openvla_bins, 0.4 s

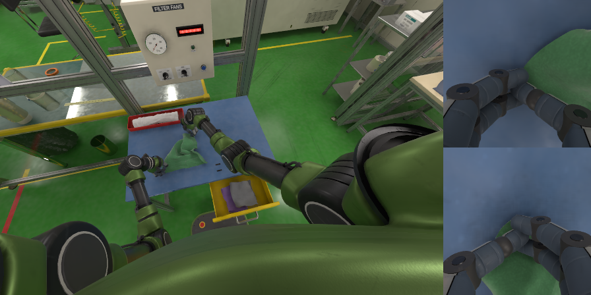R -196 -91 993, 0 46 89, 91 37 -19, 0, tips 0 2 141, 12 3 145, -12 4 145. L -341 140 875, -1 46 89, 72 -61 32, 0, tips 0 2 142, 12 2 144, -12 2 144. Base. Camera 1654, 0 -47 -88

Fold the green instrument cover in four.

128 129 130 128 128 128 0 128 129 128 128 127 128 128 128 128 128 128 128 128 128 128 0 128 128 128 128 128 128 128 128 128 128 128 128
